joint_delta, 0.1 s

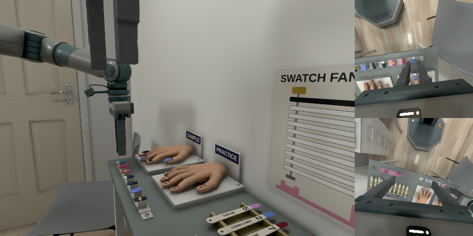R joints 116 30 -100 113 -68 85 -100, 512 -102 322, 0 0 -100, 0 100 0, 128. L joints 89 41 -105 96 -93 74 -132, 631 247 68, 1 0 -100, 14 99 0, 24. Torso joints 719. Camera 426 -408 288, 54 83 -17, 84 -55 0

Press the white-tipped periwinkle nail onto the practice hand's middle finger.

L486496497490490489497500
